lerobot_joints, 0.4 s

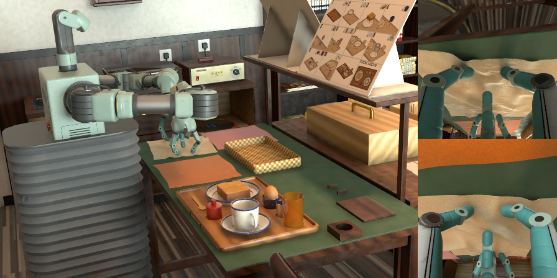R joints 87 27 -95 119 -123 84 108, 415 -16 19, 5 26 -97, -77 62 13, 47, tips 0 -31 147, 27 16 146, -27 16 147. L joints 72 45 -74 117 -125 103 60, 430 147 19, -3 -26 -97, 92 36 -12, 47, tips 0 31 146, 27 -16 146, -27 -16 147. Torso joints 245. Base. Camera -201 -2000 702, 32 90 -30, 93 -36 -6
{"right_j1.pos": 87.5, "right_j2.pos": 26.9, "right_j3.pos": -95.0, "right_j4.pos": 118.5, "right_j5.pos": -123.0, "right_j6.pos": 84.2, "right_j7.pos": 108.2, "right_grip.pos": 33, "right_thumb_x.pos": 0.0, "right_thumb_y.pos": -31.4, "right_thumb_z.pos": 146.5, "right_index_x.pos": 27.4, "right_index_y.pos": 15.7, "right_index_z.pos": 146.4, "right_middle_x.pos": -27.1, "right_middle_y.pos": 15.8, "right_middle_z.pos": 146.6, "left_j1.pos": 72.1, "left_j2.pos": 45.0, "left_j3.pos": -73.6, "left_j4.pos": 116.8, "left_j5.pos": -125.3, "left_j6.pos": 102.9, "left_j7.pos": 59.5, "left_grip.pos": 33, "left_thumb_x.pos": 0.0, "left_thumb_y.pos": 31.0, "left_thumb_z.pos": 146.3, "left_index_x.pos": 27.2, "left_index_y.pos": -16.1, "left_index_z.pos": 146.2, "left_middle_x.pos": -27.0, "left_middle_y.pos": -15.5, "left_middle_z.pos": 146.9, "t1.pos": 245.1, "forward.pos": 0.0, "left.pos": 0.0, "turn_left.pos": 0.0}

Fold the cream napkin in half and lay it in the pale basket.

{"right_j1.pos": 87.0, "right_j2.pos": 26.8, "right_j3.pos": -95.2, "right_j4.pos": 118.1, "right_j5.pos": -123.2, "right_j6.pos": 83.9, "right_j7.pos": 108.0, "right_grip.pos": 32, "right_thumb_x.pos": 0.0, "right_thumb_y.pos": -27.5, "right_thumb_z.pos": 146.5, "right_index_x.pos": 24.2, "right_index_y.pos": 13.9, "right_index_z.pos": 146.7, "right_middle_x.pos": -23.6, "right_middle_y.pos": 13.7, "right_middle_z.pos": 146.6, "left_j1.pos": 71.6, "left_j2.pos": 44.9, "left_j3.pos": -73.9, "left_j4.pos": 116.4, "left_j5.pos": -125.5, "left_j6.pos": 102.6, "left_j7.pos": 59.3, "left_grip.pos": 32, "left_thumb_x.pos": 0.0, "left_thumb_y.pos": 27.8, "left_thumb_z.pos": 147.3, "left_index_x.pos": 24.2, "left_index_y.pos": -13.8, "left_index_z.pos": 147.1, "left_middle_x.pos": -23.2, "left_middle_y.pos": -13.6, "left_middle_z.pos": 146.9, "t1.pos": 244.7, "forward.pos": -0.1, "left.pos": 0.1, "turn_left.pos": 0.0}
